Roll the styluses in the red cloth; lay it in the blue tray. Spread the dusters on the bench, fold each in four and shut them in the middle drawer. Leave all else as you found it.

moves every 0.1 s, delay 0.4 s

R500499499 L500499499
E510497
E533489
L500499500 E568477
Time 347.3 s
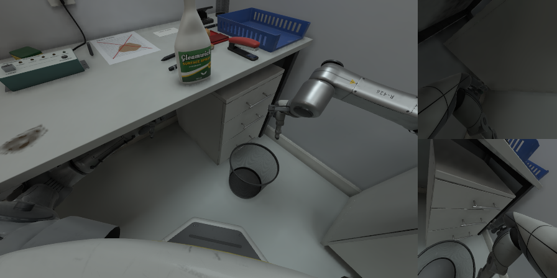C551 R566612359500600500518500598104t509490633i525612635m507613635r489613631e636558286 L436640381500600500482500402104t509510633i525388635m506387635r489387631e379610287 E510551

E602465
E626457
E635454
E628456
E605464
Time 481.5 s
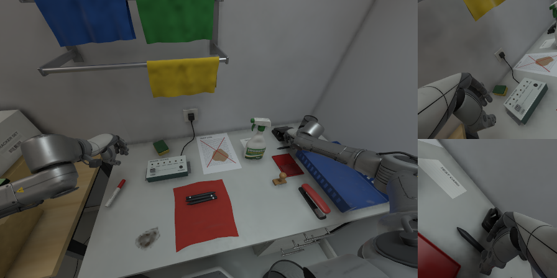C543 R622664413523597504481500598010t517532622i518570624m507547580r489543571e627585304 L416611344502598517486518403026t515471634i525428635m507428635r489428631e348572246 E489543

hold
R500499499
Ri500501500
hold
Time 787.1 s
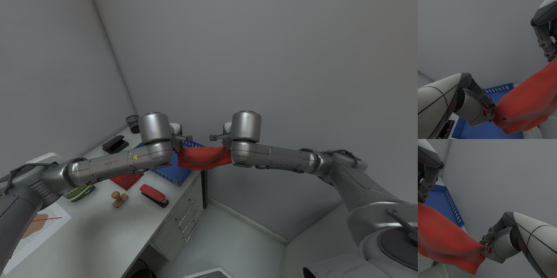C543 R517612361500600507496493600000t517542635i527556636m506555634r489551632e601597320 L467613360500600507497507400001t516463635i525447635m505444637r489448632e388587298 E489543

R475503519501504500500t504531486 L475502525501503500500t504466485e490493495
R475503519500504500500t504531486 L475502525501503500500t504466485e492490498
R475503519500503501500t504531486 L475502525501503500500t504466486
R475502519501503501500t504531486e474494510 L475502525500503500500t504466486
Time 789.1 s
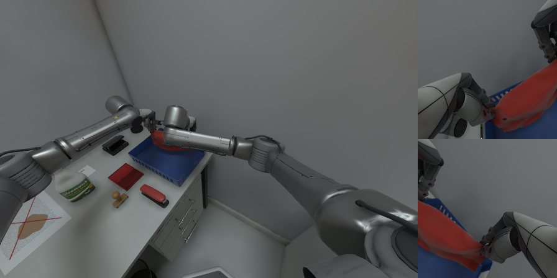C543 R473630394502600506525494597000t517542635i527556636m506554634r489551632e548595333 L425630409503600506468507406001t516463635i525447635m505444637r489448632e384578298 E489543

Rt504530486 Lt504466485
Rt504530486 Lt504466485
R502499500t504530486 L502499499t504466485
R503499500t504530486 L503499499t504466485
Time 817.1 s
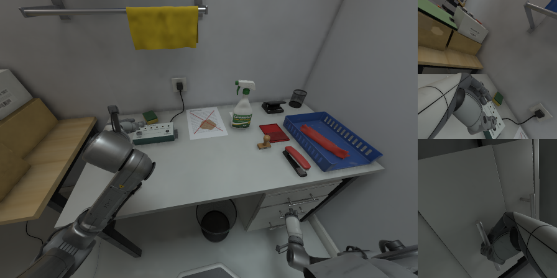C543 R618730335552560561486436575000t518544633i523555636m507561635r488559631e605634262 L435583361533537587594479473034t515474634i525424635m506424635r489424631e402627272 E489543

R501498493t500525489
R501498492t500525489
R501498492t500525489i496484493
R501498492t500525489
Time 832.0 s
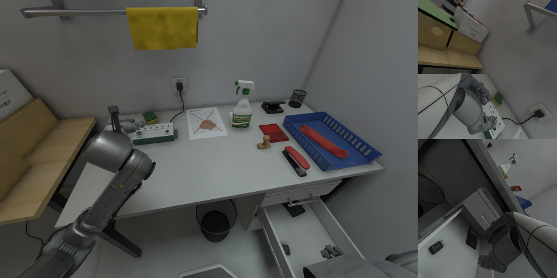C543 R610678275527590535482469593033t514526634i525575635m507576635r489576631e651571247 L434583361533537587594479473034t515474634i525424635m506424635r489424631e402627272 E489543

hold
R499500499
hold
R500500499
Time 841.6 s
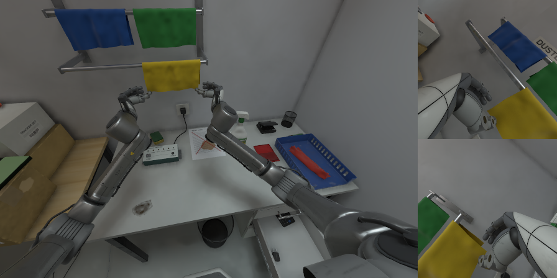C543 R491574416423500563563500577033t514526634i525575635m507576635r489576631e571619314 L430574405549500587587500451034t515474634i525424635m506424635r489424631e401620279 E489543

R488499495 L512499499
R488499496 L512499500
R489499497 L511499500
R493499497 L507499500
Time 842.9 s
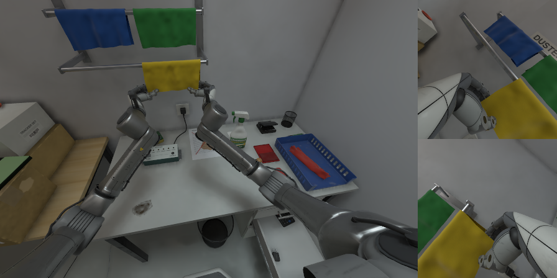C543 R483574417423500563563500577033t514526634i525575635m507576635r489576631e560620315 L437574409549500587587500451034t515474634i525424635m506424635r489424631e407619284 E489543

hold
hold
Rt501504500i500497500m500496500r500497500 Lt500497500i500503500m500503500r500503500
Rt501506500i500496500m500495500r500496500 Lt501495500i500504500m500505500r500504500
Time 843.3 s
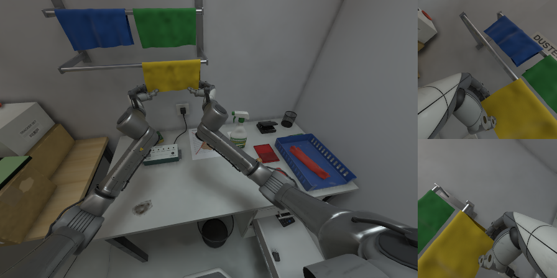C543 R483574417423500563563500577033t514526634i525575635m507576635r489576631e560620315 L437574409549500587587500451034t515474634i525424635m506424635r489424631e407619284 E489543

Ri500496500m500495500r500496500 Li500504500r500504500
Rt501505500i500496500m500495500r500496500 Lt501496500i500504500m500505500r500504500
Rt501504500i500496500m500495500r500496500 Lt500497500i500504500m500505500r500504500
Rt501504500i500495500m500495500r500496500 Lt500497500i500504500m500505500r500504500
Rt501504500i500495500m500495500r500496500 Lt500497500i500505500m500505500r500504500
Rt501504500i500495500m500495500r500496500 Lt501497500i500505500m500505500r500504500
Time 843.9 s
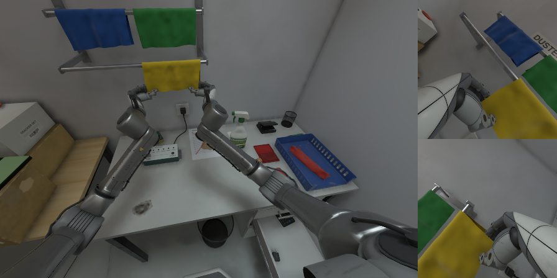C543 R483574417423500563563500577023t515531634i525571635m507570635r489572631e560620315 L437574409549500587587500451025t515470634i525428635m506429635r489428631e407619284 E489543

Rt501504500i500495500m500495500r500496500 Lt501497500i500505500m500505500r500504500
Rt501504500i500495500m500494500r500496500 Lt501497500i500505500m500505500r500504500
Rt501504500i500495500m500494500r500496500 Lt501497500i500505500m500505500r500505500
Rt501504500i500495500m500494500r500496500 Lt501497500i500505500m500505500r500505500
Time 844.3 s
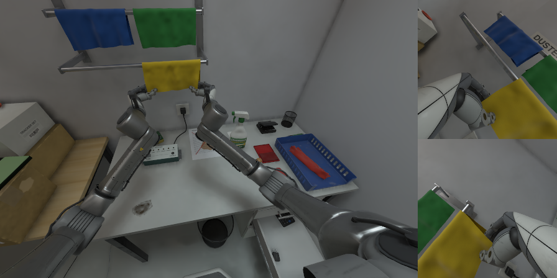C543 R483574417423500563563500577012t516536634i525565635m507564636r489567631e560620315 L437574409549500587587500451015t516466634i525434635m506435635r489433631e407619283 E489543

Rt501504500i500495500m500494500r500496500 Lt501497500i500505500m500505500r500505500
Rt501504500i500494500m500494500r500496500 Lt501497501i500505500m500505500r500505500
Rt501506500i500494499m500495499r500496500 Lt501497501i500506500m500505500r500505500
Rt501508498m499495498r500494500 Lt501496500i500506499r500505500
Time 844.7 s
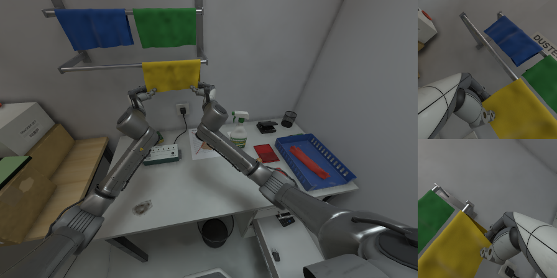C543 R483574417423500563563500577001t517541634i525559636m507557636r489562631e560620315 L437574409549500587587500451005t516462634i525440636m506442635r489439631e407619283 E489543

Rt502521493i497489496m499492496r500494500 Lt501493499r500505500
Rt504531486i495483492m499488493r500495500 Lt501495499i499502499
Rt504534484i495481492m499487493 Lt502485495i498507497m500505497
Rt504534484 Lt503474490i496514494m499509495
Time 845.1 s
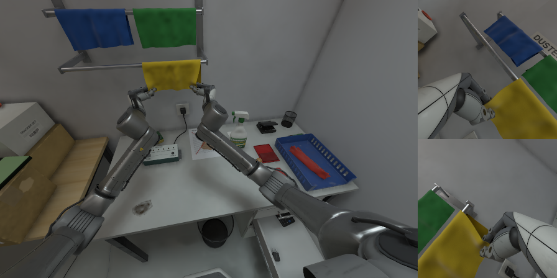C543 R483574417423500563563500577000t517541636i526555636m507555638r489557631e560620315 L437574409549500587587500451000t517461635i525445636m507446636r489445631e407619284 E489543

Rt504534485m497487493 Lt504468485i495518492m499511494
Rt504534484 Lt504469485
Rt504534484 Lt504469486
Rt504534484 Lt504470486
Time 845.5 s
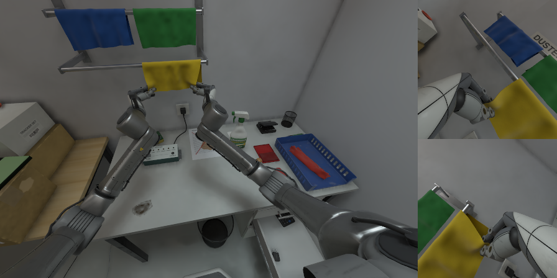C543 R483574417423500563563500577000t517542635i526554636m509555637r489551631e560620315 L437574409549500587587500451000t517458635i526446636m507447636r489449631e407619284 E489543

Rt504534484 Lt503471486
Rt504534484 Lt503471486
Rt504534484 Lt503471486
Rt504534484 Lt503471486
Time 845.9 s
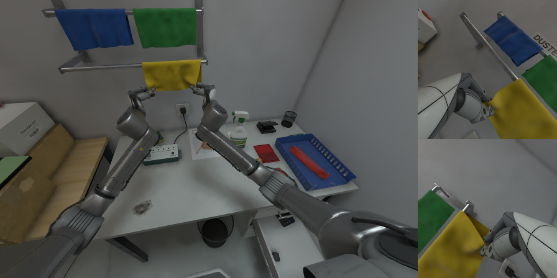C543 R483574417423500563563500577000t517542635i525554636m510555637r489551631e560620315 L437574409549500587587500451000t517456634i525445636m508448636r489449631e407619284 E489543

Rt504534484 Lt503471486
Rt504534484 L501499498t503471486
Rt504534484 Lt503471486
Rt504534484 Lt503471486
Rt504534484 Lt503471486
Rt504534484 Lt503471486
R501499497t504534484 L500499497t503471486
R503501489496500499500t504534484 L502501488496500499500t503471486
R505504479491500498500t504534484 L505504477491500498500t503471486e490500494
R506505473489500498500t504534484 L507505471489500498500t503471486e488500493
R506505472489500498500t504534484 L506505470489500498500t503471486i495519491e490500494
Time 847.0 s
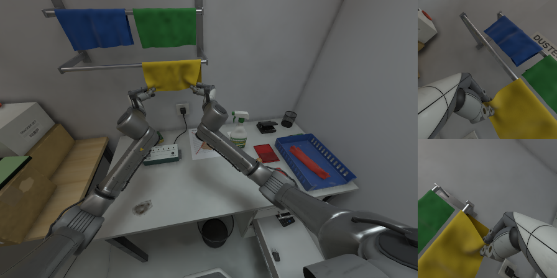C543 R483574417423500563563500577000t517542635i525554636m509555637r489551631e560620315 L437574409549500587587500451000t517456634i525445636m508448636r489449631e407619283 E489543

R505505473489500497500t504534484e506500499 L506505471488500498500t503471486e493500495
R505505475489500497500t504534484e505499500 L506505473489500498500t503471486e495500496
R503504483492499498500t504534484 L505504483493501499500t503471486
Rt504534484 L502501493t503470486i494518492
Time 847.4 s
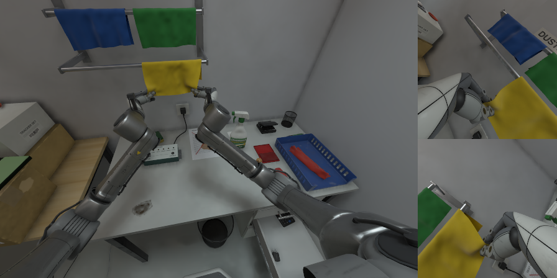C543 R485576410423507563564506577000t517542635i525554636m509555637r489551631e563621313 L438576402549507587587494451000t517456634i525445636m508448636r489449631e403620281 E489543

Rt504534484 Lt503470486
Rt504534484 L500499499499500500500t504470486
Rt504534484 Lt504470486
Rt504534484 Lt504470486
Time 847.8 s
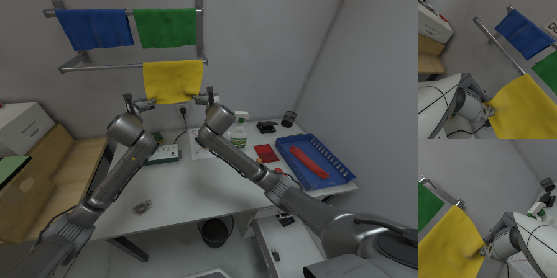C543 R487579401423518561564515576000t517542635i524554636m509555637r489551631e565622313 L440579392549517585587485453000t517456634i526446636m508448636r489449631e401621279 E489543

R501499499t504534484 Lt504470486
Rt504534484 Lt504470486
Rt504534484 Lt504470486
Rt504534484 Lt504470486
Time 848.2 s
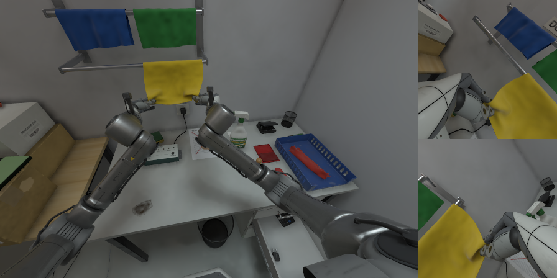C543 R487579401423519561563515576000t517542635i524554636m509555637r489551631e565622313 L440579392550518585587484453000t517456634i527447635m508449635r489449631e401620279 E489543

Rt504534484 Lt503471486
Rt504534484 Lt503471486
Rt504534484 Lt503470486
Rt504534484 Lt503470486
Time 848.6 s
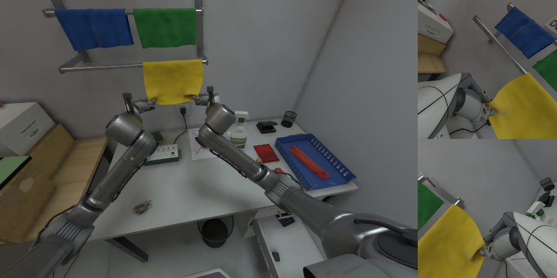C543 R487579401423519561563515576000t517542635i524554636m509555637r489551631e565622313 L440579392550519585587484453000t518456634i527447635m508449635r489449631e401620279 E489543

Rt504534484 Lt503471486
Rt504534484 Lt503471486
Rt504534484 Lt503471486
Rt504534484 Lt503471486
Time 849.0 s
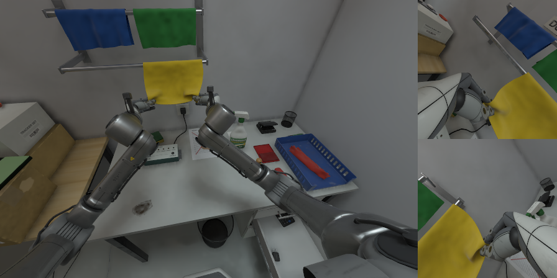C543 R487579401423519561563515576000t517542635i524554636m509555637r489551631e565622313 L440579392550519585587484453000t518456634i527447635m508449635r489449631e401620279 E489543

Rt504534484 Lt503470486
Rt504534484 Lt504470486
Rt504534484 Lt503470486
Rt504534484 Lt503470486
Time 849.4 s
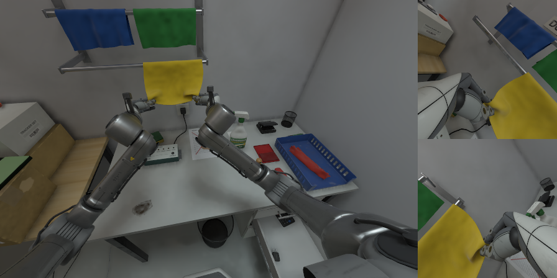C543 R487579401423519561563515576000t517542635i524554636m509555637r489551631e565622313 L440579392550519585587484453000t517456634i527447635m508449635r489449631e401620279 E489543

Rt504534484 Lt503470486
Rt504534484 Lt503470486
Rt504534484 Lt503470486
Rt504534484 Lt503470486
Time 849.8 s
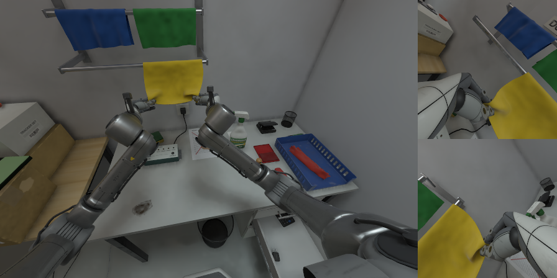C543 R487579401423519561563515576000t517542635i524554636m509555637r489551631e565622313 L440579392550519585587484453000t517456634i527447635m508449635r489449631e401620279 E489543

Rt504534484 Lt503470486
Rt504534484 Lt503470486
Rt504534484 Lt503470486
Rt504534484 Lt503470486
R501502497498501500500t504534484 L501502497498500500500t503470486
R503511492493501499500t504534484 L502511492493500499500t503470486
R504519488488500498500t504534484 L504520488488500498500t503471486
R505523486486500497500t504534484e501502498 L505523486486500497500t503471486
R505523486485500497500t504534484e501501499 L505524486485500497500t503471486
R505524487485500497500t504534484e500501499 L504524486485500498500t503471486
R504524489486500497500t504534484 L503523489486500498500t503471486
R503523494487500497500t504534484 L502523494487500498500t503471486e501499502
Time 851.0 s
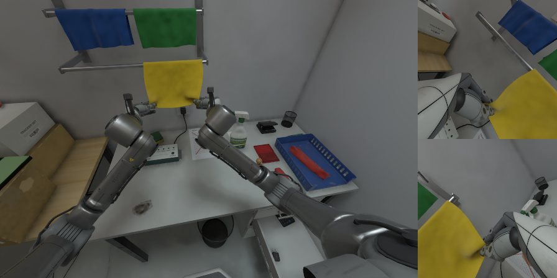C543 R488584398423525559564521574000t517542635i524554636m509555637r489551631e564623311 L441584389550525583587479455000t518455634i527446636m508449635r489449631e402621278 E489543

R502522498488500497500t504534484 L502522498488500498500t503471487e501498503
R502522500489500497500t504534484 L501522500489500498500t503471487e501498504
R501522500489500498500t504534484 L502521500489501498500t503471486
R502522500489500498500t504534484 L502521500489501498500t503471486
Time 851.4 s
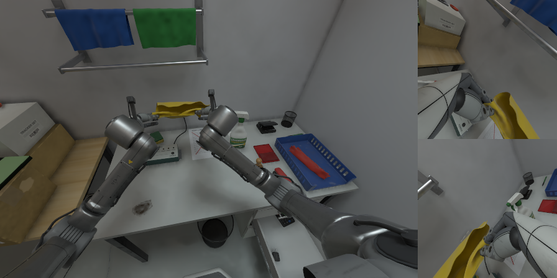C543 R489594393425539553565533568000t517542635i524554636m509555637r489551631e564624310 L442594384551539577586467460000t518455634i527446636m508450635r489449631e403622278 E489543

R502522500489500498500t504534485 L501522500489500498500t503471486
R503522500489500498500t504534485e498497503 L501522500489500498500t503471486
R502519500490500498500t504534484 L500519500490500499500t503471486
R501510500t504534484 L500510500t503471486
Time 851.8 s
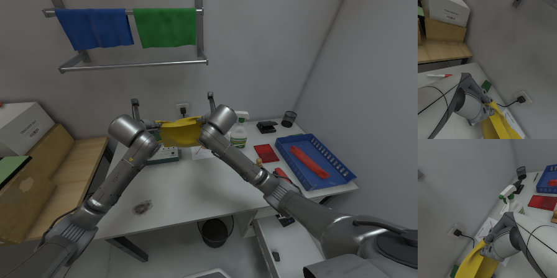C543 R490604392426550546566542562000t517542635i524554636m509555637r489551631e563624310 L443604383553549569584458466000t518455634i527447635m508448636r489449631e403622278 E489543

Rt504534484 L501503499498500500500t503471486
Rt504534484 L501498498t503471486
Rt504534484 Lt503471486
Rt504534484 Lt503471486
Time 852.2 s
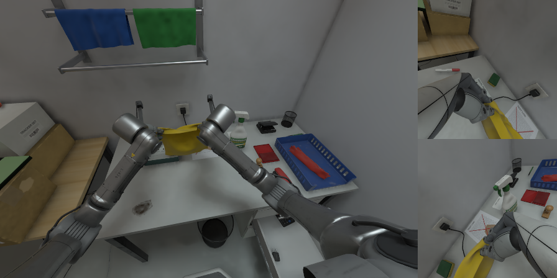C543 R491614393427558538567549555000t517542635i524554636m509555637r489551631e562624310 L444614384554558561583451472000t518455634i527447635m508449635r489449631e405622280 E489543

Rt504534484 Lt503471486
Rt504534484 Lt503471486
Rt504534484 Lt503471486
Rt504534484 Lt503471486
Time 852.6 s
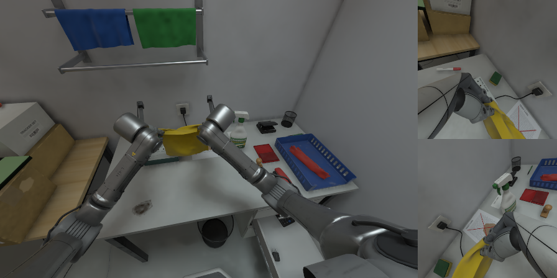C543 R491615393428558537568549555000t517542635i524554636m509555637r489551631e562624310 L444615384554559560583451473000t518455634i527447635m508449635r489449631e406622280 E489543

Rt504534484 Lt503471486
Rt504534484 Lt503471486
Rt504534484 Lt503471486
Rt504534484 Lt503471486
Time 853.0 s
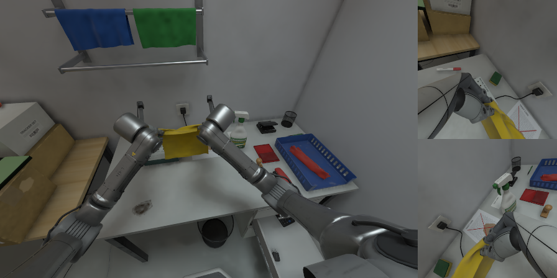C543 R491615393428559537568549555000t517542635i524554636m509555637r489551631e562624310 L444615384554559560583451473000t518455634i527447635m508449636r489449631e406622280 E489543

Rt504534484 Lt503471486
Rt504534484 Lt503471486
Rt504534484 Lt503471486
Rt504534484 Lt503471486
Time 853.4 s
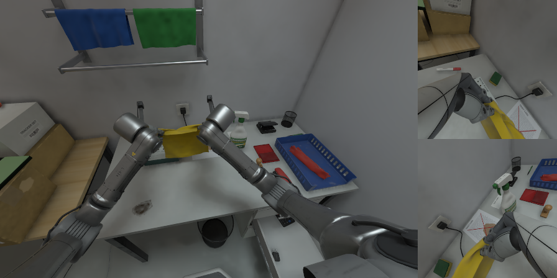C543 R491615393428558537568549555000t517542635i524554636m509555637r489551631e562624310 L444615384554559560583451473000t518455634i527447635m508449635r489449631e406622280 E489543

Rt504534484 Lt503471486
Rt504534484 Lt503471486
Rt504534484 Lt503471486
Rt504534484 Lt503471486
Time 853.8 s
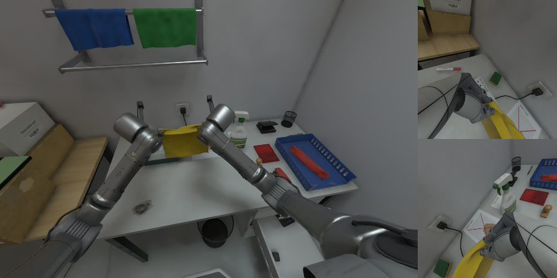C543 R491615393428558537568549555000t517542635i524554636m509555637r489551631e562624310 L444615384554559560583451473000t518455634i527447635m508449635r489449631e406622280 E489543

Rt504534484 Lt503471486
Rt504534484 Lt503471486
Rt504534484 Lt503471486
Rt504534484 Lt503471486
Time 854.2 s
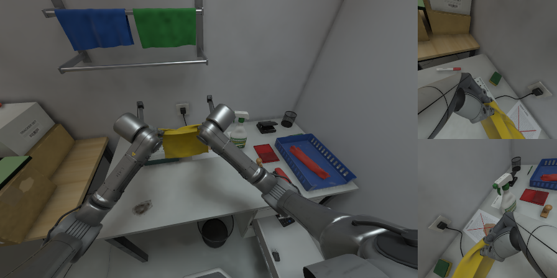C543 R491615393428558537568549555000t517542635i524554636m509555637r489551631e562624310 L444615384554559560583451473000t518455634i527447635m508449635r489449631e406622280 E489543

Rt504534484 Lt503471486
Rt504534484 Lt503471486
Rt504534484 Lt503471486
R501504497499500500500t504534484 L501504497499500500500t503471486
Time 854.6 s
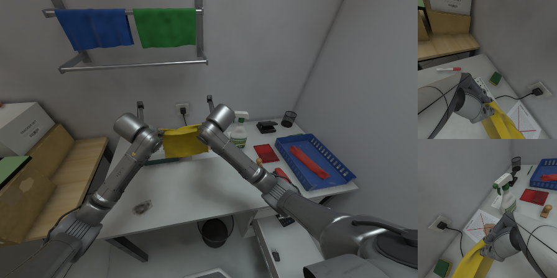C543 R491615393428558537568549555000t517542635i524554636m509555637r489551631e562624310 L444615384554559560583451473000t518455634i527447635m508449635r489449631e406622280 E489543

R501511495497500499500t504534484 L501511495497500499500t503471486
R502516493496500499500t504534484 L501516493496500499500t503471486
R502517492496500499500t504534484 L501517493496500499500t503471486e499504494
R502517492496500499500t504534484 L502517492496500499500t503471486e499504494
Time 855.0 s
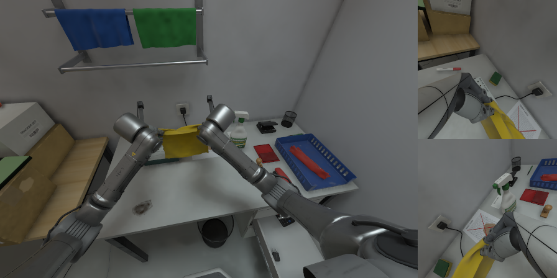C543 R491615393428558537568549555000t517542635i524554636m509555637r489551631e562624310 L444615384554559560583451473000t518455634i527447635m508449635r489449631e406622280 E489543

R501517493496500499500t504534484 L501517492496500499500t503471486e500504494
R501517490496500499500t504534484 L502517489496500499500t503471486e501506493
R503517485495500499500t504534484 L503517485496500500500t503471486
R504517481495500499500t504534484 L503517482495500500500t503471486
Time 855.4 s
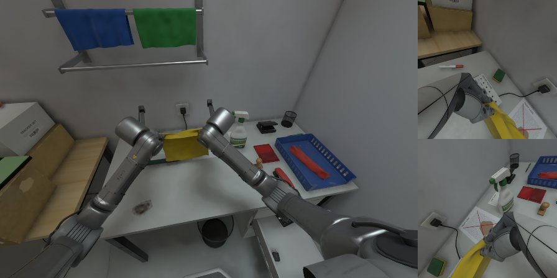C543 R492621390428561534568551552000t517542635i524554636m509555637r489551631e562626308 L444621381555561557582449476000t518455634i527447635m508449635r489449631e406624278 E489543

R504516480495500499500t504534485 L504516481495500499500t503471486
R504517481495500499500t504534485e505506490 L504516481494500499500t503471486
R504517482495500499500t504534484 L503517481495500499500t503471486
R504517482495500499500t504534484 L503517482495500499500t503471486
